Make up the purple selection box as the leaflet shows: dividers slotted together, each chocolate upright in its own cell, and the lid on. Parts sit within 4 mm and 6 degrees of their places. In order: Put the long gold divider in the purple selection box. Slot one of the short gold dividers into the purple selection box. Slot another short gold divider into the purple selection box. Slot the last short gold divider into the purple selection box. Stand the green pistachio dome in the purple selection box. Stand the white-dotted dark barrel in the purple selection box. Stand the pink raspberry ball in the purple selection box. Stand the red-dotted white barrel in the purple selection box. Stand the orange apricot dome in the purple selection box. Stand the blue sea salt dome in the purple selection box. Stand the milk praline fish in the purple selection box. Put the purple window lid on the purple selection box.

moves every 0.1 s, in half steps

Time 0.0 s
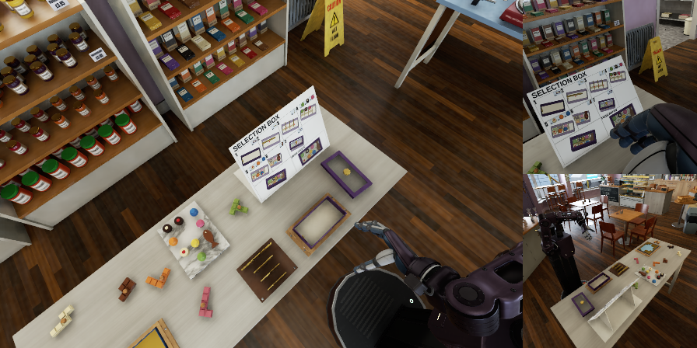C564 R544644274430571508523512597081t513490603i518589604m503590605r489590602l476588586e631607274

R499500499
R499496499
R499486499e500486500
R499472499e500470500
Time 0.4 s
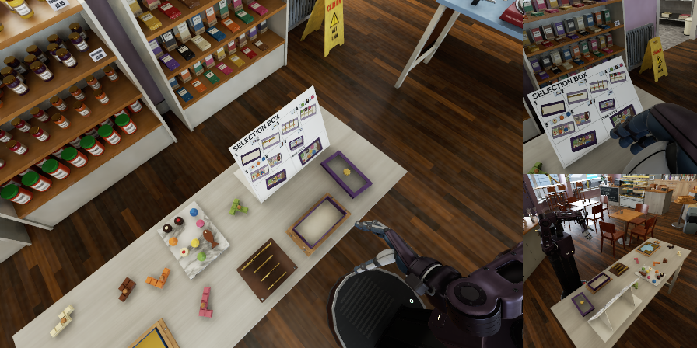C564 R544643274430571508523512597081t513490603i518589604m503590605r489590602l476588586e631607274

R501458499e500456500
R501448499e500454500
R500442497e500452500
R499446499e500452500
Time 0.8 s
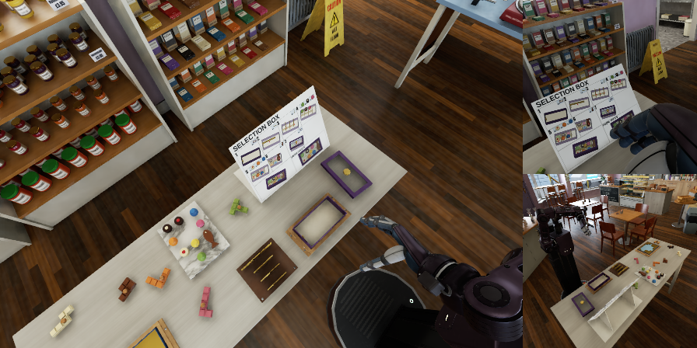C564 R544632274430571508523512597081t513490603i518589604m503590605r489590602l476588586e631598274

R499452499e500452500
R499454499e500454500
R499454499e500454500
R499454499e500454500
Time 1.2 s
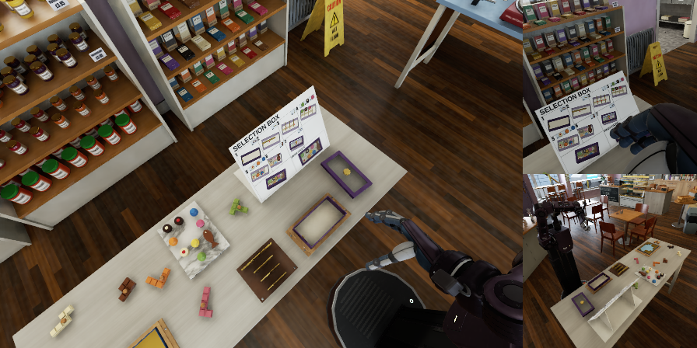C564 R544623274430571508523512597081t513490603i518589604m503590605r489590602l476588586e631589274

R500454500e500454500
R500454500e500454500
R500454500e500454500
R499456499e500454500
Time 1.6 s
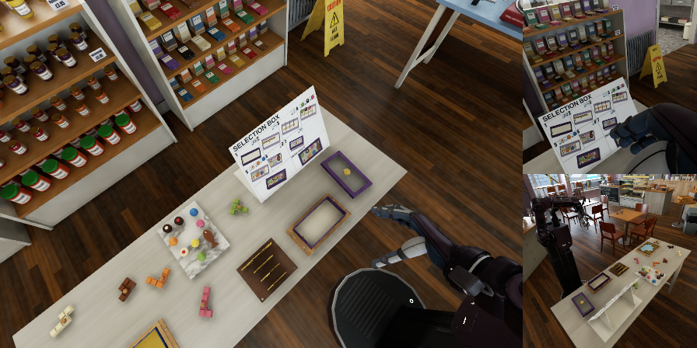C564 R544614274430571508523512597081t513490603i518589604m503590605r489590602l476588586e631580274

R500456497e500454500
R500462497e500454500
R499474499e500462500
hold
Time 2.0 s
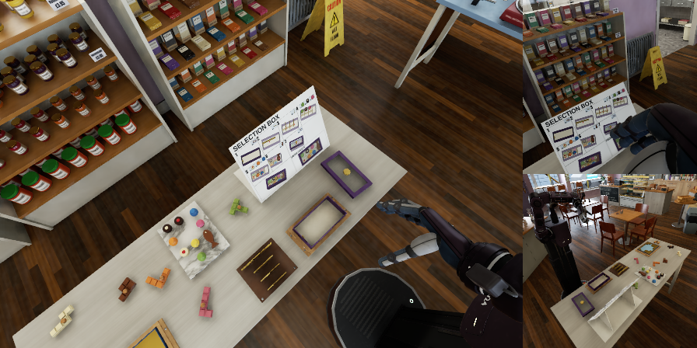C564 R544608274430571508523512597081t513490603i518589604m503590605r489590602l476588586e631572274

hold
hold
hold
hold
B500502500
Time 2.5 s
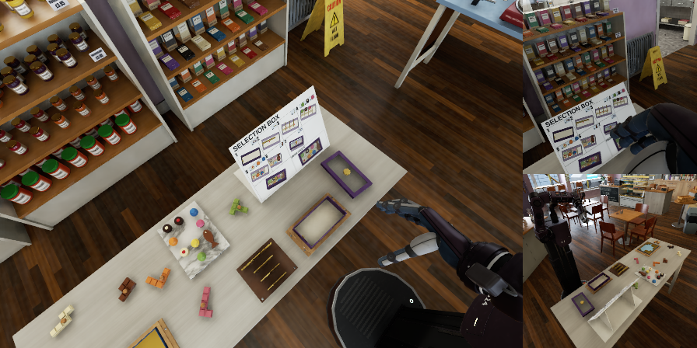C564 R544608274430571508523512597081t513490603i518589604m503590605r489590602l476588586e631571274

B501510500
B501524500
B502539500
R488502486 B503551499
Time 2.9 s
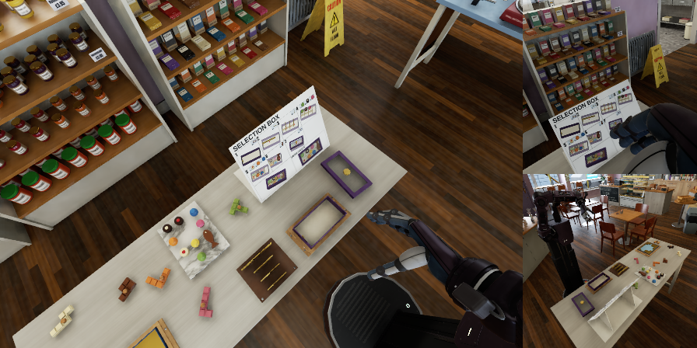C564 R536608267430571507523513597081t513490603i518589604m503590605r489590602l476588586e624571267

B504559499
B503562499
B503560500
B503553500
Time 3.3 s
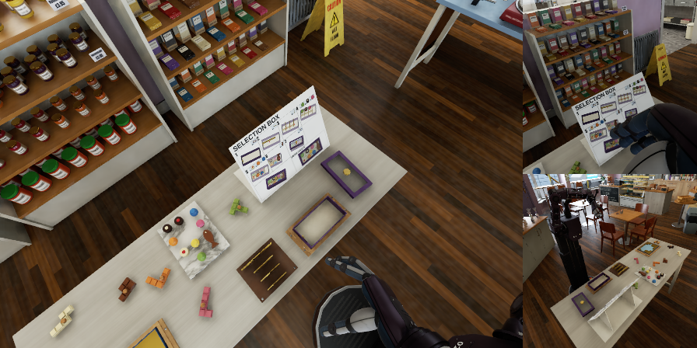C564 R517608248430571508523512597081t513490603i518589604m503590605r489590602l476588586e606571250

B503543500
B502530500
B501514500
hold
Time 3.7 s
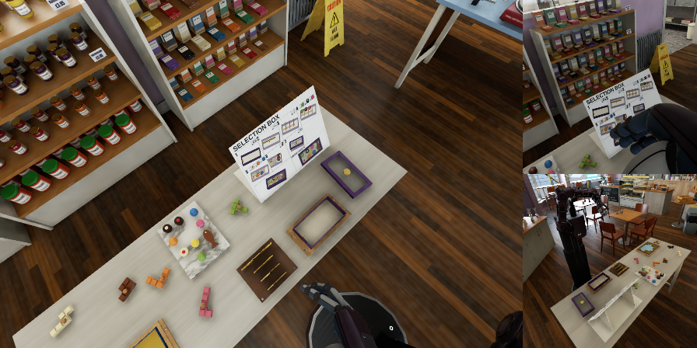C564 R508608241430571508523512597081t513490603i518589604m503590605r489590602l476588586e597571241

hold
hold
hold
hold
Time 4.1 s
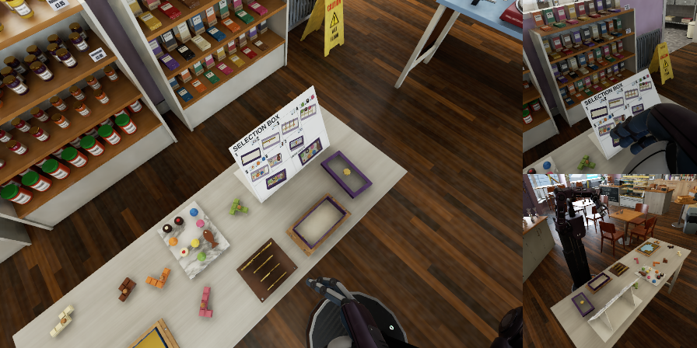C564 R510608243430571508523513596081t513490603i518589604m503590605r489590602l476588586e597571242

hold
hold
hold
hold
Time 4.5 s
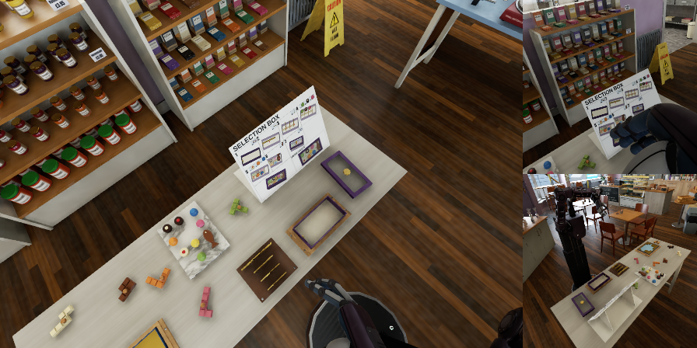C564 R510608242430571508523512596081t513490603i518589604m503590605r489590602l476588586e597571242

Rr500496501
Ri501500500m501500500r500476499l501487505
Ri502500500r501450481l504461502
Rm502500500r502452459l506448481
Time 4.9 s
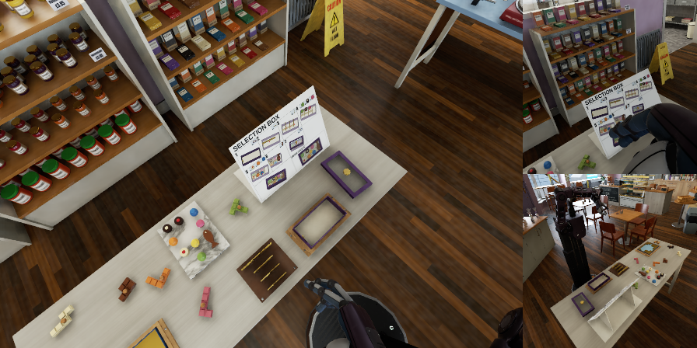C564 R510608242430571508523512597081t513490603i519589604m504590605r490548592l479558591e597571242

Rr502473457l504462461
Rr501494474l502486467
Rl500499482
hold
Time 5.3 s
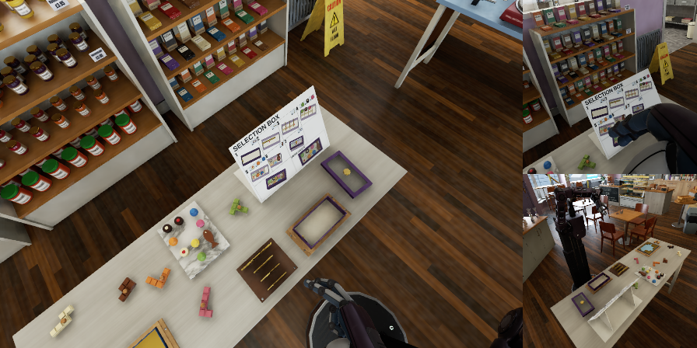C564 R510608242430571508523512597081t513489603i520589604m505590605r491534557l482532552e597571242

R499502499r500500499l500501498
R496508499490502502500l501501499
R490524499471506506500
R482544499445514510500e489512539
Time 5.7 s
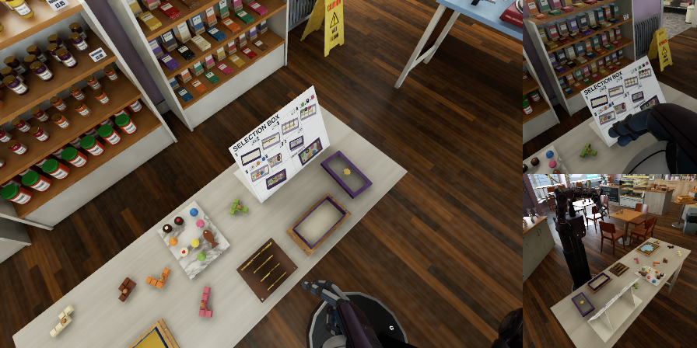C564 R509610242429570504524520595081t513489603i520589604m505590605r491534556l482533550e596572244

R474562498420524514500e486518554
R467572497395536518500e481526572
R462576495371554518500e478540593
R457572499352574514500e477552603
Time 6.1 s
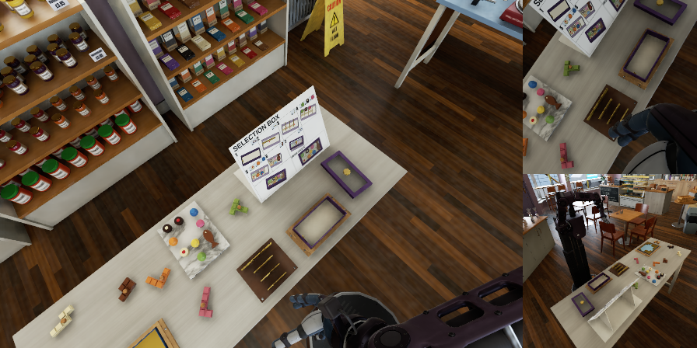C564 R502624240417552478539581544081t513489603i520589604m506590605r491534556l482533550e592576256

R451564512337594506500e477568612
R445558534327612497500e483580614
R439558564319628485500e487596615
R441568598317638472500e494606611
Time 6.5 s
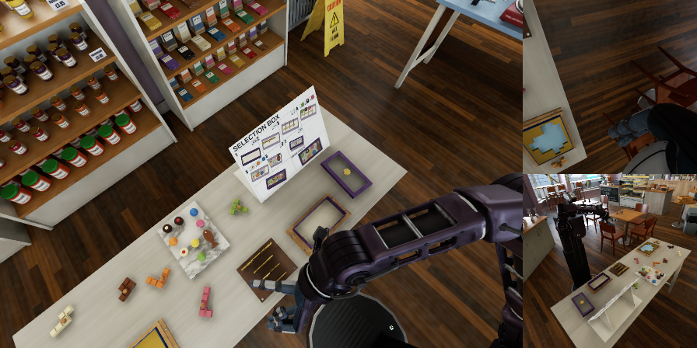C564 R491635249408538500524556421081t513489603i520589604m506590605r491534556l482533550e588591277

R448588631321642462500
R463616653327644456500
R485644665335644450500
R513662661352636452500
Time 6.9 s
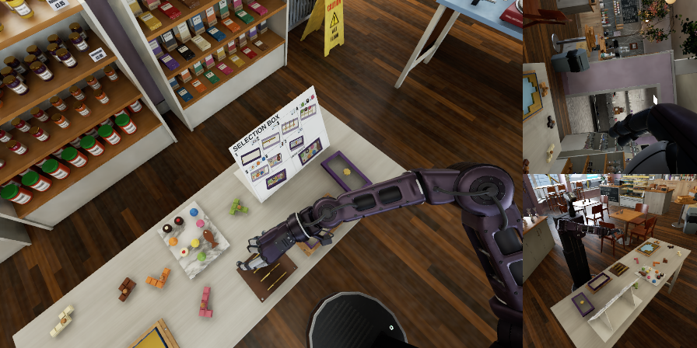C564 R486659279436575513439460431081t513489603i520589604m506590605r491534556l482533550e589612294

R537670647370626455500
R554666622392614458500
R561648596412598463500
R558620567435576471500
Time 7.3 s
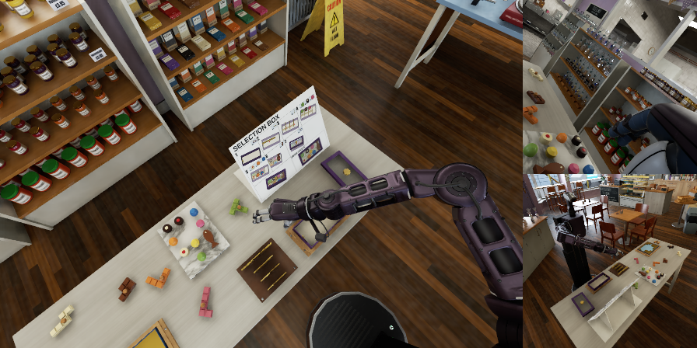C564 R497690301461591490409463520081t513489603i520589604m506590605r491534556l482533550e595629302

R544582540459552479500
R524540519480526490500
hold
hold
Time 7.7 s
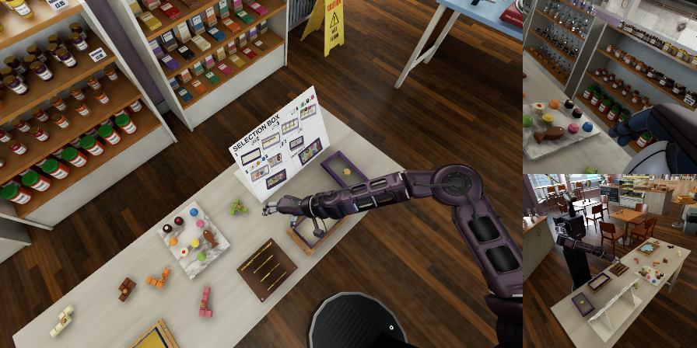C564 R501698305465592484412473540081t513489603i520589604m506590605r491534556l482533550e597634304

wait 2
R501500496
R497506492501504499500t500511501i500485501m500488500
R489516485506508497500t500512501
R478530474508514494500t500513501i500488500m500488500
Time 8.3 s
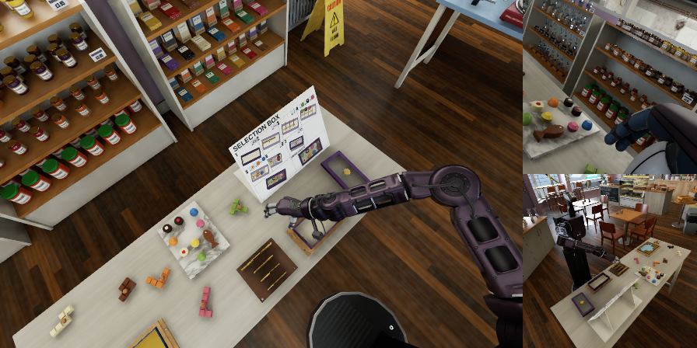C564 R500699304465593486413474541067t513498605i520576606m506580605r491534556l482533550e596636304

R467542465510520492500t500512500i500490500m500488500e454540488
R458556457511528488500t500512500i500488500m500488500
R452564451512532487500t500511500i500489500m500488500
R451570447512534484500t500511500i500488500m500488500
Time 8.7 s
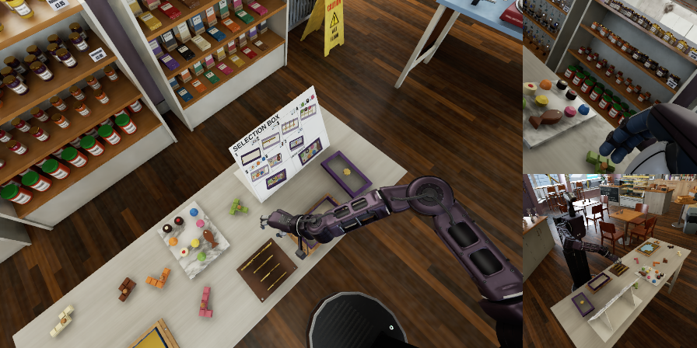C564 R493709297471596497419477553040t513512605i520563606m506566605r491534556l482533550e585644300

R448574444513534482500t500510500i500494500m500488500
R451570447513532482500t500510500i500494500m500494500
R454564453512530484500t500504500i500496500m500495500e416560423
R463552461509526487500t500502500i500499500m500499500
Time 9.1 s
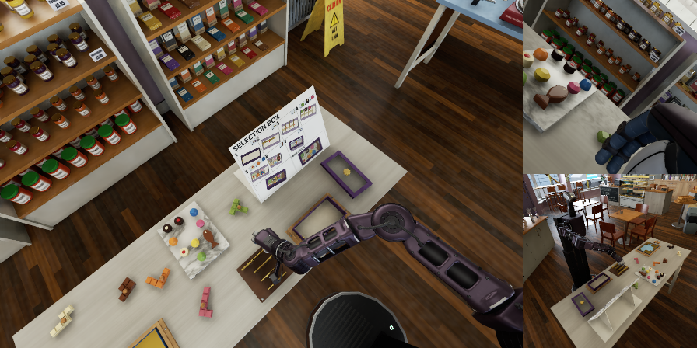C564 R484723288482598510429481568019t513523605i520555606m506555606r491534556l482533550e567654287

R473540470507520490500t500506498i500496499m500495499r500500499l500500499
R483524480503512494500t500501500i500499500m500499500
Rt500501500
hold
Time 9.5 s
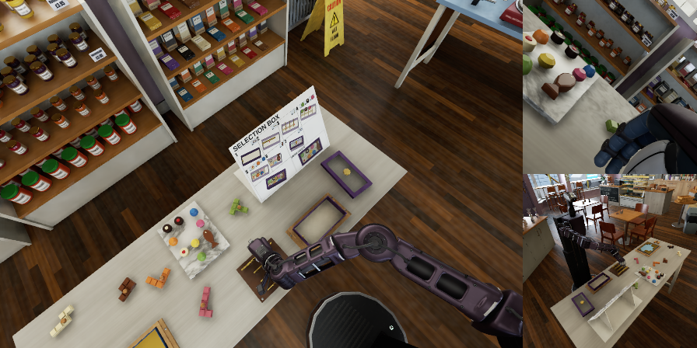C564 R480729284488598513435482574014t513526604i520553605m506552605r491534555l482533550e560660279

R501500499r500500501l500500501
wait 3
R500498497
hold
hold
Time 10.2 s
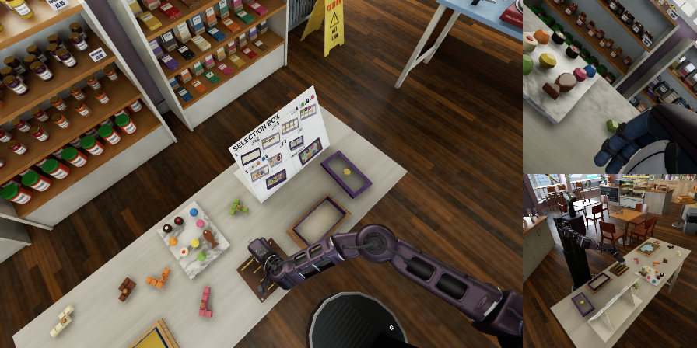C564 R480729284488598513435482574015t513525604i520553606m506553606r492534556l482533550e560660278

R498510493
R498524487
R498536487
R498538490
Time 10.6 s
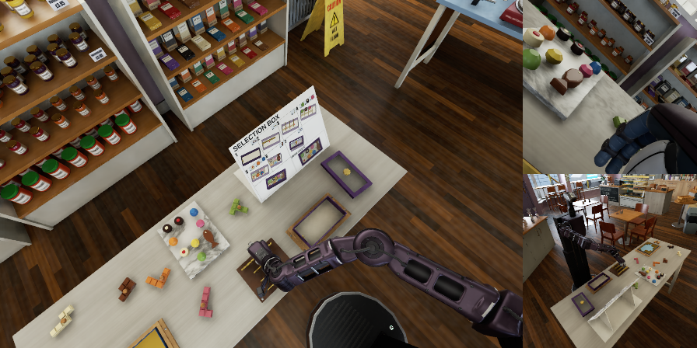C564 R480734283489598513435483574015t513525604i520553606m506553606r492534556l482533550e559663277

R500536494
R501534496e502536486
R503530497e505536488
R501528496e505534488
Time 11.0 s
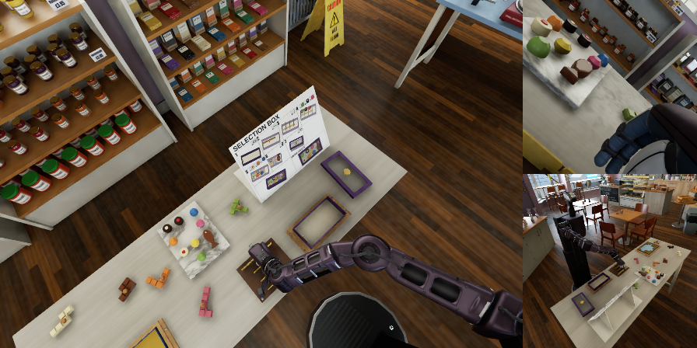C564 R480740282489598513435483574015t513525604i520553606m506553606r492534556l482533550e559669274

R500526497e504530487
R500524497e504528487
R501516499
hold
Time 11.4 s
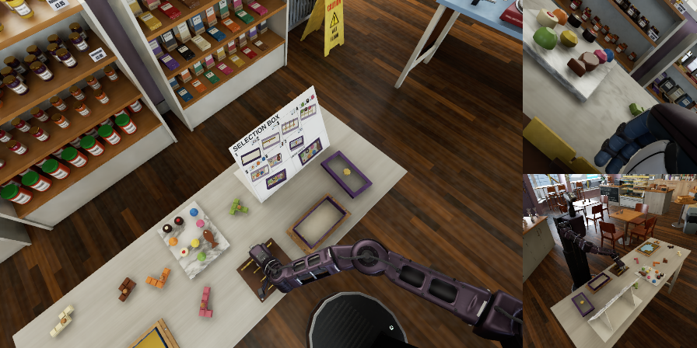C564 R480744282488598513435483574015t513525604i520553606m506553606r492534556l482533550e560674271

hold
R501498499501500499500
hold
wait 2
Rt500505500i500494500m500494500
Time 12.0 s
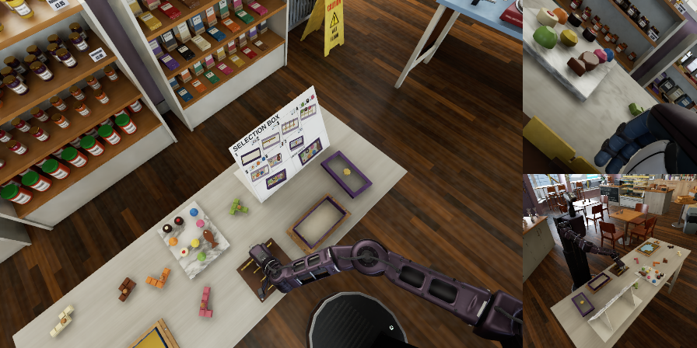C564 R480744282489598514435483574015t513525604i520553606m506553606r492534556l482533550e560674271

hold
Rt500505500i500493500m500494500
Rt500505500i500493500m500494500
Rt500505500m500494499
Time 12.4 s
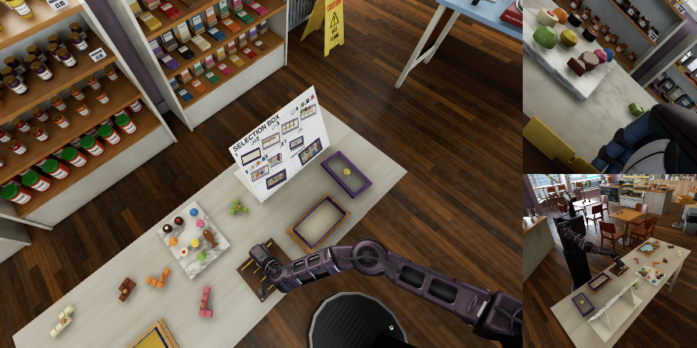C564 R480744282489598514435483574003t513531605i520547606m506547606r492534556l482533550e560674271

Rt500505500i500496499m500496499
R501492499t501507497i499495498m499497498r500500499l500500499
R500480497t502518492i497490496m499492495r500500498l500500498e509498511
R501462499t504528485i496486493m498487492r500500497l501500498e511492521
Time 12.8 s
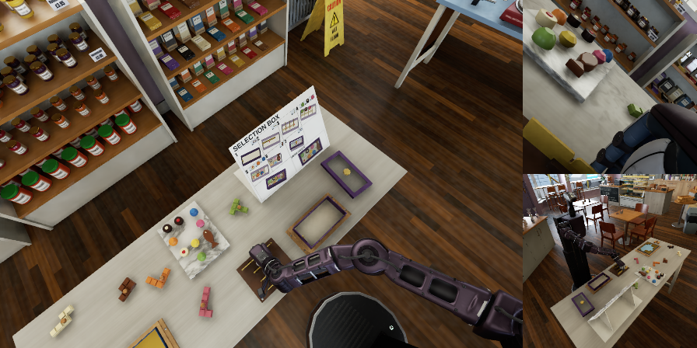C564 R480743283489598514435483574000t513533604i520543606m505543605r492534555l482533549e560674272

R503444497t504529484i495485493m498486492l501500498
R516434506i497484492r500500498l501500498
R539432517r500500498
R568444532m497485491r500500498l500500498e559456578
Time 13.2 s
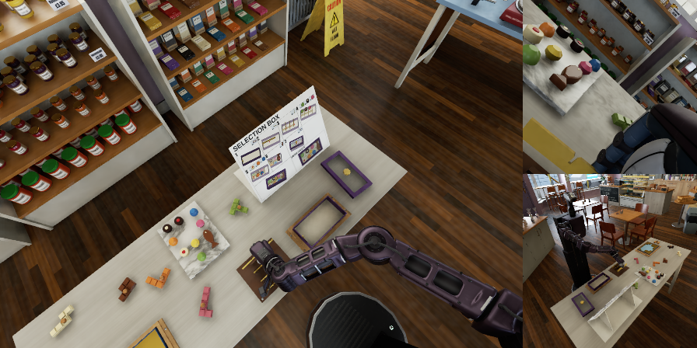C564 R481733283489598514435482574000t513534604i520543606m506543605r492534552l482533547e564669280

R591464542r500500498e572458582
R607484549e586468578
R611496550r500500498l500501498e594482569
R609500550500502500500e598486559
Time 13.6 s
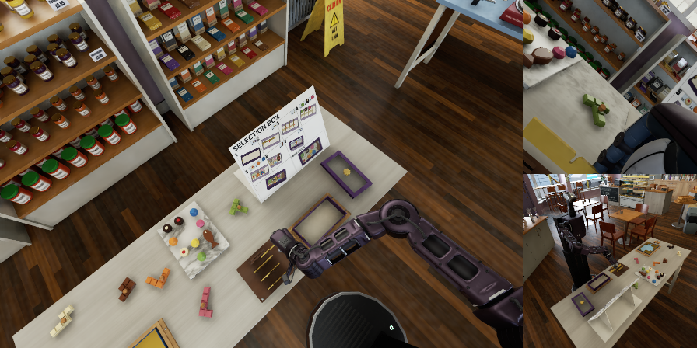C564 R499727292489598514435482574000t512534604i519543606m506543605r492533550l482533546e580663295

R607504549e599492549
R607508549r500501499l500501499e600490542
R607512549e608502533
R601514546e605502525
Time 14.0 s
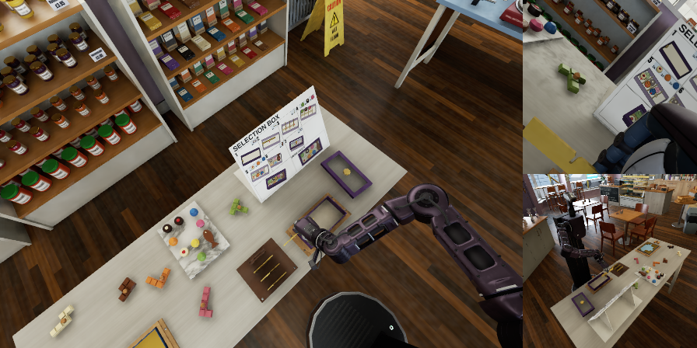C564 R522728303488598514436482574000t512534604i519543606m506543605r492534548l482535544e599661303

R593514541
R574512535r500501499l500500499
R558510526
R535508515
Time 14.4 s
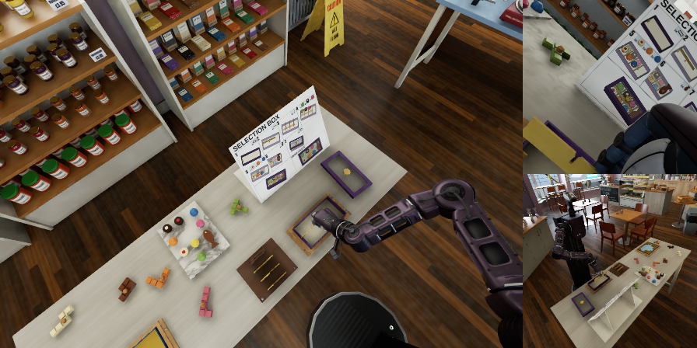C564 R537731310488598514436482574000t512534604i519543606m506543605r492535548l481535543e615662305

R516504506
hold
hold
R500498497
R500500497
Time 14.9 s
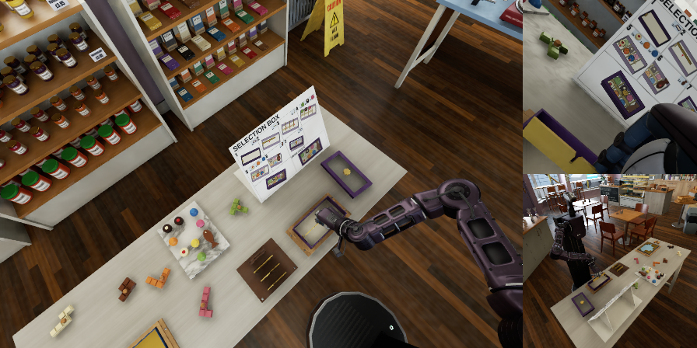C564 R539731311489598514436482575000t512534604i519543606m506543605r492535547l481535543e617662306

R497512500499500499500
R493528505497498500500
R492534503
R496532499
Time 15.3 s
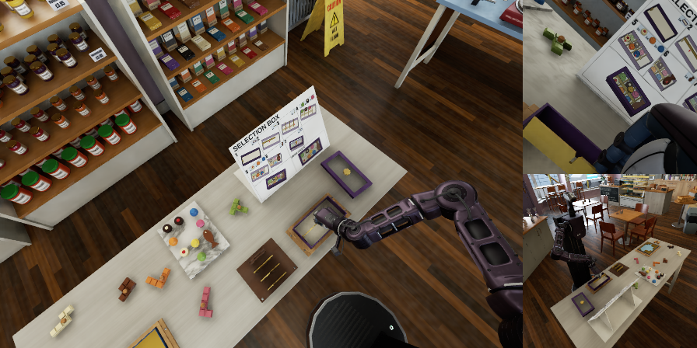C564 R538736312489599512435483574000t512534604i519543606m506543605r492535547l481535543e616664305

R498526496
R500524497e491510498
R500524497
R499524499
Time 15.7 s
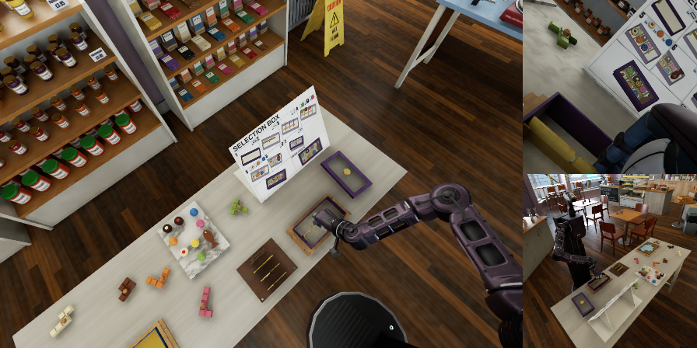C564 R538741311488599512435483574000t512534604i519543606m506543605r492535547l481535543e615666304

R498520496
R497512494
R497506494
hold
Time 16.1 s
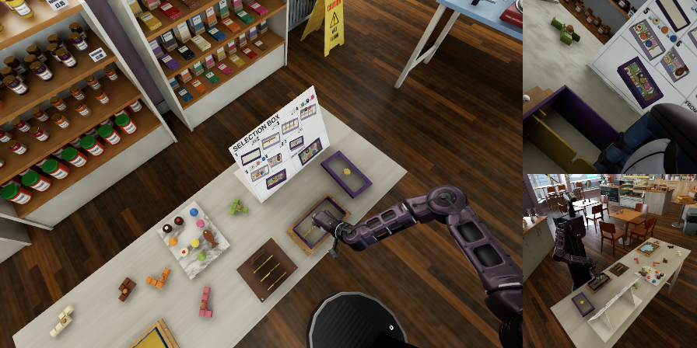C564 R538743311488599512435483574000t512535604i519543606m506543605r492535547l481535543e614668304

hold
Rt502515494i499492497m499492496
Rt501500500i500499500m500499500
Rt500498500i500502500m500502500
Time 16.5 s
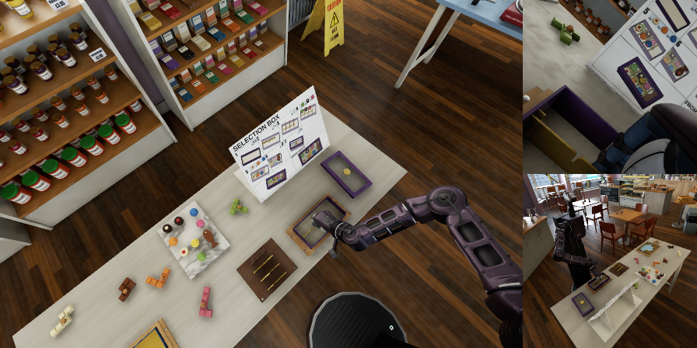C564 R538743311488599513435483574000t512533604i519544606m506543605r492535547l481535543e614668304

Rt500496500i500504500m500504500
Rt500492500i500510500m500510500r500500501l500500501
Rt501491500i501512500m500509500l501498502
Rt501496500i500508498m499505500r500499505l501498504
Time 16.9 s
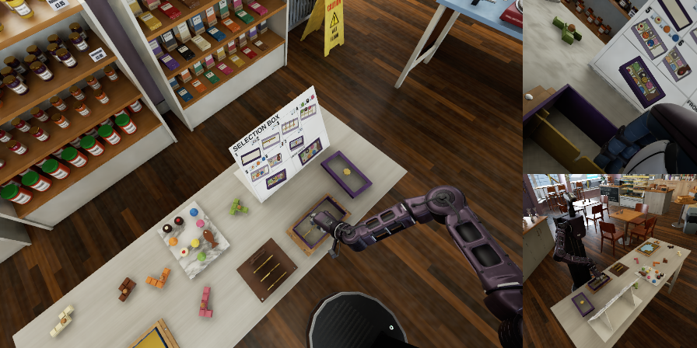C564 R538744311488599512435483574016t512525604i519553606m506553605r492535548l482534544e613669304

Ri500502499r500499504l500499503
R499490499
R499476499i501499500r500500502l500500503
R497456497
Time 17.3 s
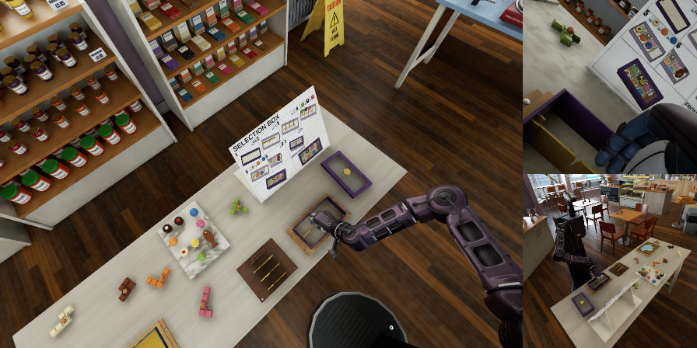C564 R537742311488599512435483574016t513525604i519553605m505553605r492534552l482533547e614668304

R491438495500498500500r500500502e506460511
R470436486500492500500r500500502l500500501
R436448472500486500500
R409468458500482500500
